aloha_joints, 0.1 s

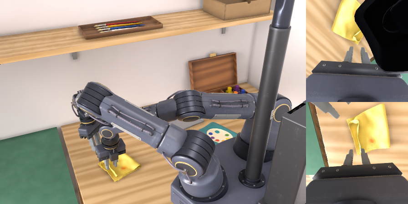R joints -69 96 -47 46 34 60 54, 447 278 71, 17 -4 -98, -21 -98 0, 24. L joints 22 58 24 69 -41 69 -140, 559 279 102, -15 -7 -99, -45 89 1, 24. Torso joints 571. Base. Camera -443 749 962, 68 -53 -51, -63 -78 -2
[0.391, 1.010, 0.417, 1.202, -0.709, 1.196, -2.442, 0.21, -1.205, 1.684, -0.828, 0.806, 0.600, 1.054, 0.944, 0.22, 0.571, 0.000, 0.000, 0.000]

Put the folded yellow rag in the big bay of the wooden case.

[0.407, 0.933, 0.381, 1.286, -0.647, 1.116, -2.175, 0.21, -1.221, 1.625, -0.825, 0.918, 0.604, 1.017, 0.885, 0.39, 0.572, 0.000, 0.000, 0.000]
